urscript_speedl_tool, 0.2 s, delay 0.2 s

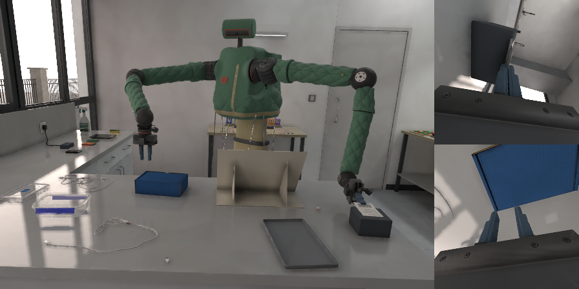R -353 405 1405, 0 100 0, 98 0 -20, 30. L 637 509 1141, -10 16 -98, -2 -99 -16, 0. Base. Camera 590, 1 23 97, 100 -2 0

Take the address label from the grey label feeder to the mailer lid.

speedl(in_tool([-0.003, 0.001, 0.002, 0.00, 0.00, 0.00]), a=5) # right
rq_move(185) # right
speedl(in_tool([0.000, 0.088, -0.036, 0.00, 0.00, 0.00]), a=5) # left
rq_move(255) # left
set_base([0.000, 0.000, 0.00])
